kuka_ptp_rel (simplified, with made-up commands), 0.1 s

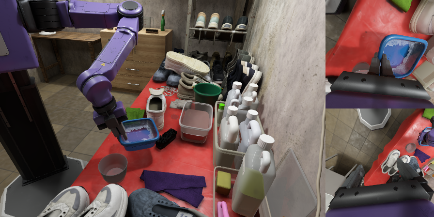R joints 145 11 64 88 112 103 -151, 425 9 446, 0 0 -100, 0 100 0, 94. L joints 96 70 58 119 -89 -89 67, 424 351 81, 8 26 -96, 24 93 27, 9. Torso joints 714. Camera 908 212 510, -71 45 -54, 52 85 2

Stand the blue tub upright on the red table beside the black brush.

R: PTP_REL {A1 -0.04, A2 0.05, A3 -0.04, A4 -0.01, A5 -0.02, A6 -0.01, A7 -0.06}
L: PTP_REL {A1 -0.72, A2 -0.78, A3 -0.45, A4 -0.86, A5 -0.91, A6 1.23, A7 0.00}
L: GRIP(0.0)
